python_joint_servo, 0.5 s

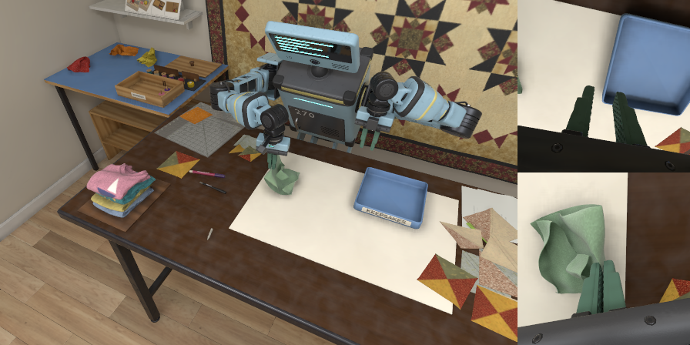R joints 131 12 -83 83 -82 101 60, 521 -18 82, 0 -2 -100, 21 -98 2, 3. L joints 149 60 -78 121 -66 109 -114, 396 278 193, 13 0 -99, 0 100 0, 24. Torso joints 346. Base. Camera 1364 378 900, -65 -35 -68, -46 89 -1
right.servo_j([2.283, 0.213, -1.456, 1.456, -1.435, 1.756, 1.046])
right.gripper.move(0.003)
left.servo_j([2.595, 1.055, -1.370, 2.107, -1.149, 1.903, -1.996])
left.gripper.move(0.024)
torso.move(0.346)
base.move(0.000, 0.000, 0.000)

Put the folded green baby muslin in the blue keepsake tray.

right.servo_j([2.514, 0.088, -1.608, 1.328, -1.255, 1.822, 1.096])
right.gripper.move(0.000)
